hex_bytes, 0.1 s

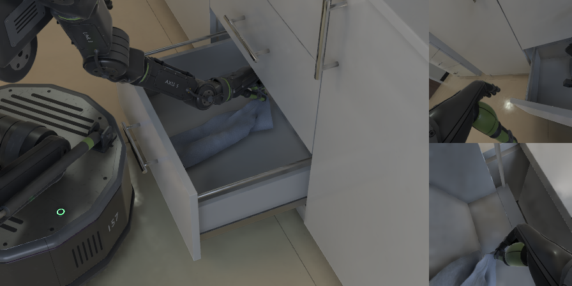R 102 1255 1332, 64 76 9, 42 -44 79, 0, tips 14 41 126, 17 52 126, 6 45 63, -10 43 56, -22 42 51. L -298 1026 1359, 0 100 0, -41 0 -91, 96, tips 15 12 123, 21 -106 124, 4 -106 125, -13 -107 122, -28 -104 102. Camera 1420, -1 73 68, 100 2 0

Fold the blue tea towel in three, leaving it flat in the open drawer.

800800800800800800FFE800800800800800800800800800800800800800800800800800800800800800000800800800800800800800800800800800800800800800
